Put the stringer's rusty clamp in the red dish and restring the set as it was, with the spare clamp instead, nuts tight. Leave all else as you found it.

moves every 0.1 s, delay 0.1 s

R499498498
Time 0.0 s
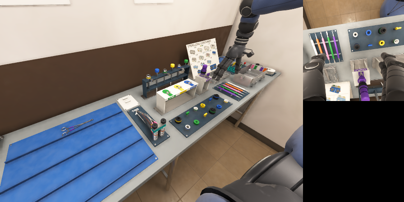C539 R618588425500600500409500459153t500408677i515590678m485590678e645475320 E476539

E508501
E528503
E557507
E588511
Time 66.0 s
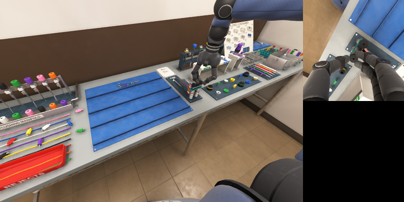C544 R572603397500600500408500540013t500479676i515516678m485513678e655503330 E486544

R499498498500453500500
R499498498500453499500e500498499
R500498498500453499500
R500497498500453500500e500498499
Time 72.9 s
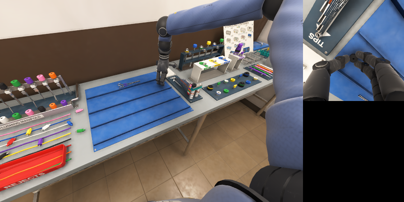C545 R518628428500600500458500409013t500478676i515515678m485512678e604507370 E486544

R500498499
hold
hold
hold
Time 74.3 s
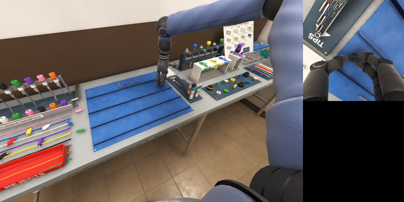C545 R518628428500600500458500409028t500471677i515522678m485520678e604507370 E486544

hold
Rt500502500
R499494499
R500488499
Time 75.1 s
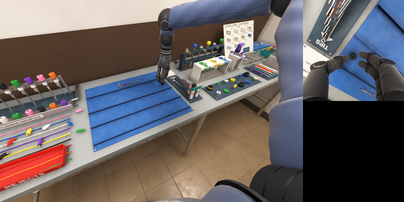C545 R521617425500600501441500419030t500473677i515525678m485526678e609504366 E486544

R521477481499541500500e519483483
R521478479499542500500e521487483
R521479478499543500500e525498485
R522480479499543500500e526502486
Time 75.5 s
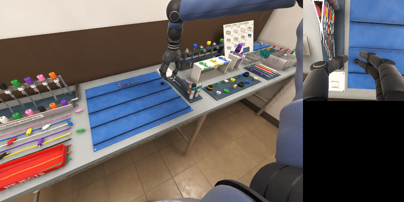C544 R531608417500600501404500471030t500473677i515525678m485526678e620499358 E486544

R522480480499542500500e525503486
R521478479499542499500e524502485
R522480478499543499500e524503484
R522480479499543500500e524503483
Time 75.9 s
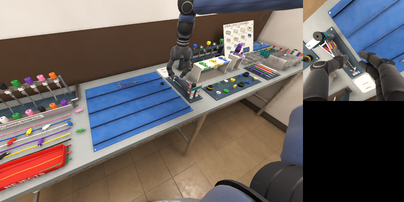C545 R540600409500600500404500528030t500473677i515525678m485526678e629499352 E486544

R521484479499543500500e523501483
R521490479499542500500e521499482
R521495479499542499500e521499481
R521498480500543499500e521501481
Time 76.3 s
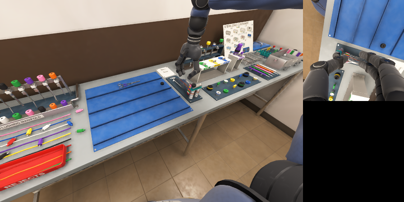C544 R550595401500600500441500581030t500473677i515525678m485526678e640499344 E486544

R519501482500541500500e517495480
R516503484499537500500e512485479
R511505487499528500500e507488485
R507507491500517500500e507500492
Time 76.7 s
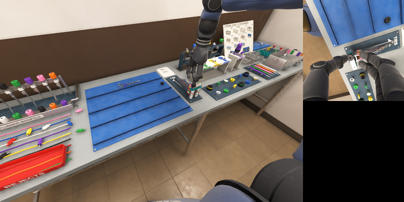C544 R559597393500600500501500600030t500473677i515525678m485526678e647494334 E486544

R505511494500508500500
R503513496
R502512497
R500508498
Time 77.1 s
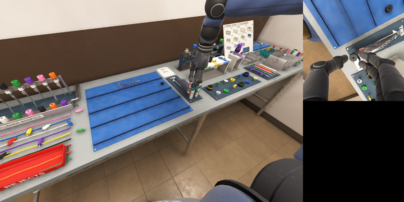C544 R561602391500600500508500600030t500473677i515525678m485526678e649496333 E486544

R499503499
hold
hold
Rt500502500i500498500m500499500
R499499498501498499500t500505500i500495500m500495500
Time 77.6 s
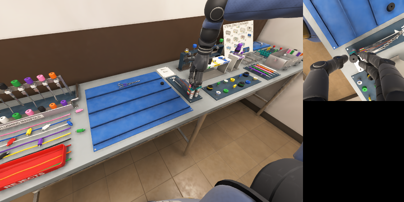C544 R561604391500600500508500600030t500473677i515525678m485526678e650498333 E486544

Rt500505500i500495500
R499498499500498500500t500505500i500494500m500495500
R500498499500498500500t500502500i500494500m500495500
R500499499500498500500t500500499i500494500m500495500
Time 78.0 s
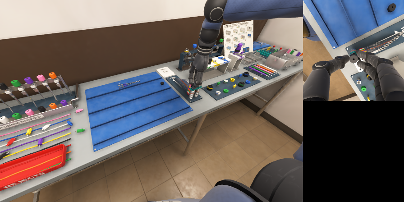C544 R561604391500600500505500600021t500477677i515520678m485521678e650497334 E486544

R499499499500497500500i500494500m500495500
R499498499500497500500i500494500m500495500
R499498498500495500500i500500499m500495500
R499498498500490500500t500503499i500496498m500498499
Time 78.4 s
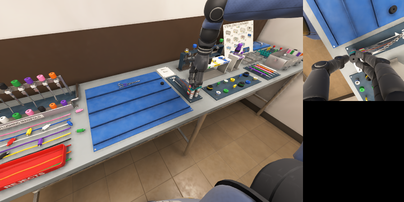C544 R561604392500600500501500600017t500476676i515515679m485516678e650497333 E486544

R499498498500475500500t500510497i500491496m500494497e500498499
R499498498500460500500t500516494i500486494m500490495
R499498498500454499500t500516494i500484494m500489495e499497499
R499498499500453499500t500513495i500486495m500490496
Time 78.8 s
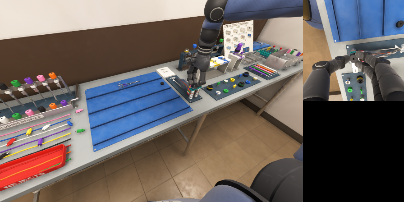C544 R561604391500600500465500594013t500479676i515515678m485514678e649497333 E486544

R499498499500453500500t500514494i500485494m500489495e500498499
R499498498500453500500
R499498498500453500500e499497499
R499498498500452500500
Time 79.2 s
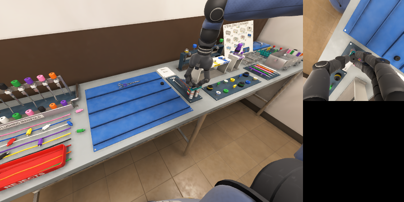C544 R561604391500600500411500547012t500479676i515514678m485514677e649495333 E486544

R499498498500452499500e499497499
R499498498500453499500
R499498498500453500500e499497499
R499498498500453500500
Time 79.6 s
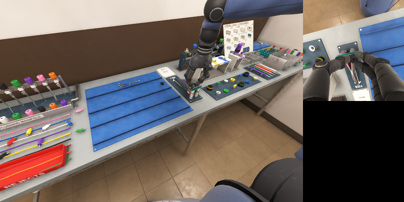C544 R561604391500600500406500467012t500479676i515513678m485513677e648492332 E486544

R499497498501453500500e499497498
R499498498500453500500
R499498498500453499500e499497499
R499497499500453499500
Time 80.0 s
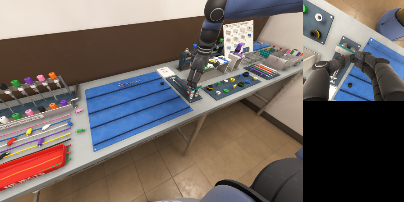C544 R561604391500600500444500417012t500479676i515513678m485513677e647490331 E486544

R499497498500453500500e500496498
R499498498500453500500
R499497498500453500500e499497498
R499497499500453500500
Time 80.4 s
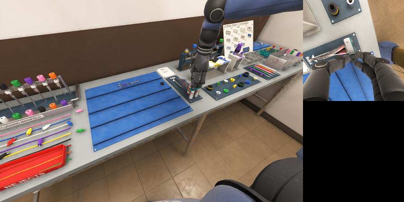C544 R561604391500600500513500401012t500479676i515513678m485513677e646488331 E486544

R499498499500453500500i500487495m500491497e499496498
R499497498500453500500
R499497498500453500500e499496498
R499498499500453500500
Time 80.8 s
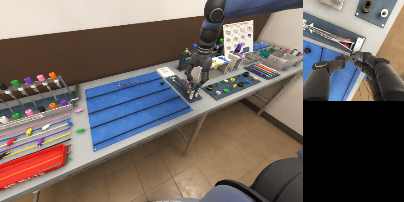C544 R561604391500600500576500435012t500479676i515514678m485513677e645485330 E486544

R499498498500453500500e498496499
R499497498500453500500
R499497499501454500500
R499498499501455500500e504507501
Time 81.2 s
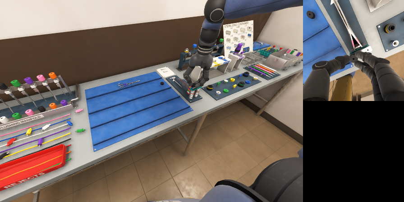C544 R561604391500600500599500511012t500479675i515514678m485513677e644483329 E486544

R499498498500456499500e505510503
R499498499500455499500
R499498499500454500500
R499497498500466500500e499497499
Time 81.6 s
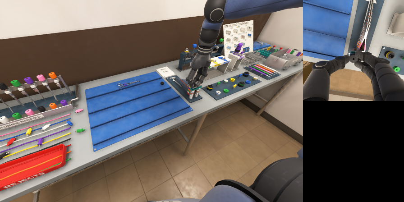C544 R561603391501600501569499572012t500479675i515514678m485514677e644484329 E486544

R499497499500485500500
R499498499t500512496i500488495m500492497
Rt500514495i500486494m500490496
Rt500512496i500488495m500492497
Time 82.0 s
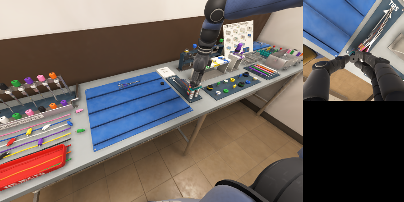C544 R561604391500600501552499586012t500479676i515514678m485514677e644483329 E486544

Rt500506498i500494498m500496499
R499498498500501500500t500500499i500501500m500501500e504509503
R499496498500504500500t500499500i500502500m500502500e506513504
R499495499500508500500t500497500i500502500m500502500e506513503
R499494499500519500500t500496500i500503499m500503499e505510502
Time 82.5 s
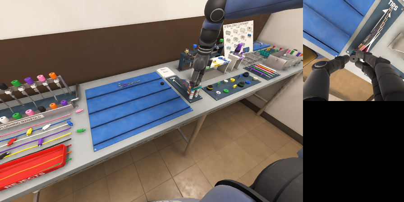C544 R561603391500600500554500584016t500478676i515516679m485516678e645486330 E486544

R499492498500534500500e504507501
R499492498500544500500t500499500i500506500m500506500e503506501
R499496499500547500500t500501500i500506500e504507501
R499499499500547500500t500502501e503507502
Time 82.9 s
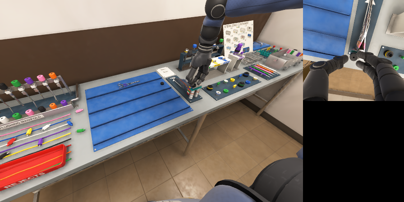C544 R561601391500600500587500550023t500474676i515519678m485519677e647488330 E486544

R499499499500546500500t500501501i500502500m500502500
R500498499500546500500e503507502
R500498499500547500500
R499498498500547500500e503506501
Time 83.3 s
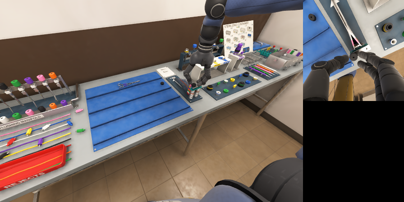C544 R561601391500600500598500481025t500475677i515523678m485523678e647490331 E486544

R499499498500546500500
R499499499501546500500e503506501
R499499499501545500500
R499498498500545500500e500499500
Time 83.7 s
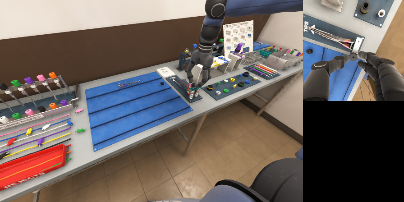C544 R561601391500600501554500416026t500475677i515523678m485523678e649493332 E486544

R499498499500546500500
R499498499500547500500e502503500
R499499498500547500500
R499498499500546500500e502505501
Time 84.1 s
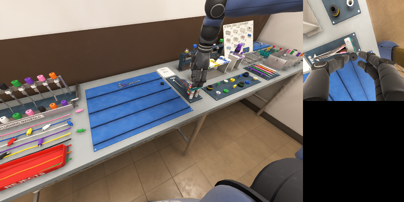C544 R561601391500600500494500400026t500475677i515523678m485523678e648492332 E486544

R499498499500546500500
R499498499500547500500e503506501
R499499499501547500500
R499499498501546500500e503506501
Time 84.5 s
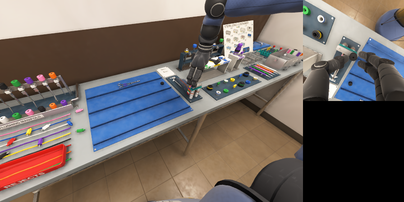C544 R561600391500600500430500429026t500475677i515523678m485523678e649494332 E486544

R499499498500546501500
R500498499500547501500e502506501
R500499499500547500500
R499498499500547500500e501505502
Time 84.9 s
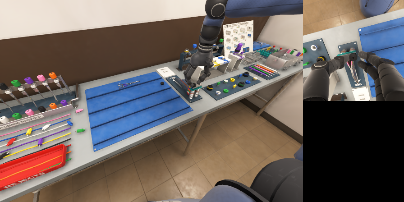C544 R561601391500600500400500502026t500475677i515523678m485523678e649496333 E486544

R499498499500547500500
R499498499500546500500e503506501
R499499498500546500500
R499499498500547500500e503505500
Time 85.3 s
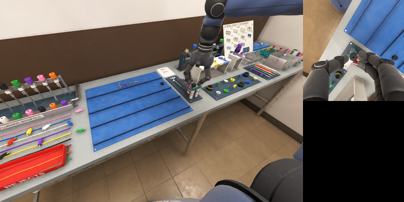C544 R561601391500600500426500568026t500475677i515523678m485523678e650498334 E486544

R499500499501547500500
R499501499501546500500e503507501
R499503499500541500500
R499504499500529500500
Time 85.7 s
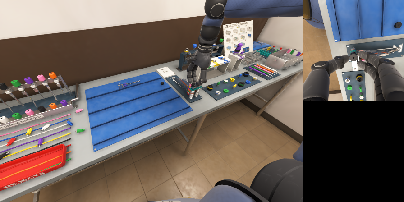C544 R561601391501600500488500599026t500475677i515523678m485523678e650500334 E486544

R499504499500516500500
R499502498
Re502501499
hold
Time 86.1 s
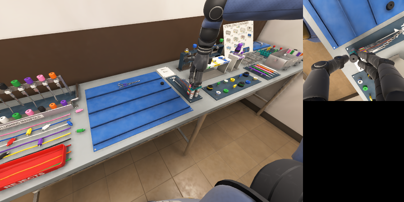C544 R561603391501600500510500600026t500475677i515523678m485523678e650501335 E486544

hold
R499498499500499501500t500505500i500495500m500496500
R499498500500498501500
R500498499501498500500t500505500i500495500m500496500
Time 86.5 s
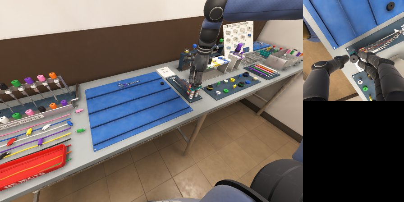C544 R561604391500600500509500600024t500476677i515523678m485523678e651501334 E486544

R499498499501498500500t500500499i500495500m500496500
R499499499500498500500t500500499i500495500m500496500
R500499499500497500500i500495500m500496500
R500498499500496500500i500495500m500501500
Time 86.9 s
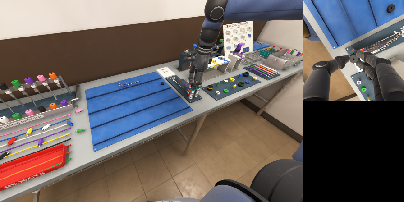C544 R561604392500600500506500600017t500477677i515516678m485518678e651501334 E486544

R499498499500492500500t500503499i500498499m500499499
R499499499500476500500t500507498i500496498m500497499e500499499
R499499498500461500500i500497498
R500498498501456499500t500505499i500498499e500498499
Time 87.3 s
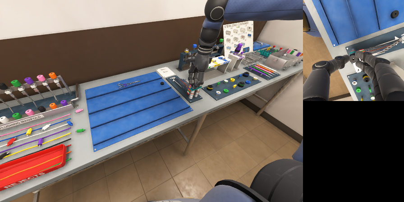C544 R561603392499600500486500599015t500478676i515514678m485516677e651501334 E486544

R500498499501455499500t500505498i500498499m500497499
R499498500500454500500t500506498i500497499m500496499e500498499
R499499500500454500500t500507497i500496498m500495498
R499498499500455500500t500508497i500495498m500495498e500499499
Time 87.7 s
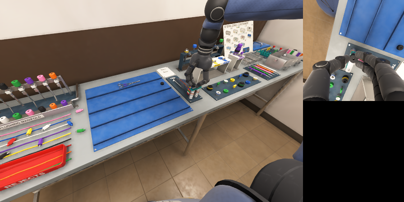C544 R561604391499600500420500560014t500478676i515514678m485516678e651499334 E486544

R499498499500454500500t500509497i500495498m500494498
R499498500501454499500e499497499
R499498500501455499500
R498498499501454500500e499498499
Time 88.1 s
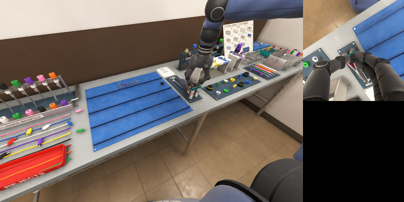C544 R561603391500600500400500494013t500479676i515514677m485516677e650497333 E486544

R498498499500454500500
R498498499500454500500e499497499
R498498499501455500500
R498497499501455500500e499498499
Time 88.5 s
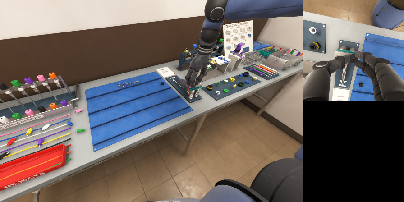C544 R561603391500600500422500437013t500479676i515513677m485515677e649496333 E486544

R498498499500454500500
R498498499500454500500e499497499
R498498499501454500500
R498498498501454500500
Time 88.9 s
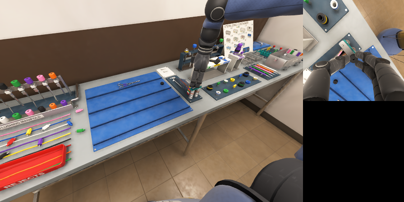C544 R561603392499600500481500402013t500479676i515513677m485515677e649494332 E486544

R498498498501454500500e499497499
R498498498501455499500
R498497498500455499500
R498498498500454500500e499497498
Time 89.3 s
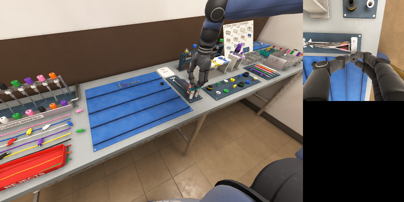C544 R561604392500600501549501413013t500479676i515513677m485515678e648492331 E486544

R499498498500453500500
R499498498500452500500
R499498498500452500500e500497498
R499498498501453500500
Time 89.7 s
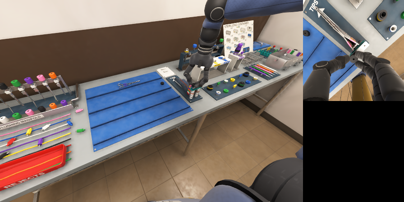C544 R561603392500600500597500476013t500479676i515514677m485516678e647489331 E486544

R499498498501453500500e499496498
R499498498500452500500
R499498498500452499500
R500498498500453499500e499495498
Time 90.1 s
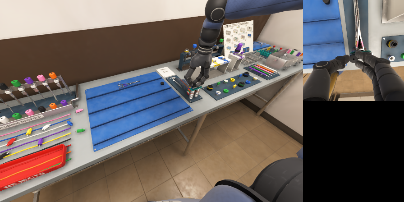C544 R561603392499600500592500539013t500479676i515514677m485516678e646487330 E486544

R500498498500455500500
R500497499500471500500
R500498499501490500500
hold
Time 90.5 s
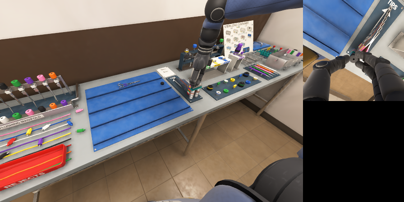C544 R561603391500600500553500585013t500479676i515514677m485516678e645485330 E486544

R500498499500500500500
R500498499
hold
Rt500507498i500497499m500495498
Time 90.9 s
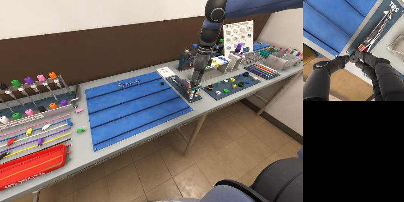C544 R561603391500600500551500586013t500479676i515514677m485516678e645485329 E486544

R500498499500502500500t500503499i500499500m500498499
R500498499500503500500t500499500i500501500m500501500e504508502
R500496499500505500500t500498500i500502500m500502500e506512503
R500494499500510500500t500497500i500503500m500503500e506512502
R499493498500524500500t500496500i500504500m500504500
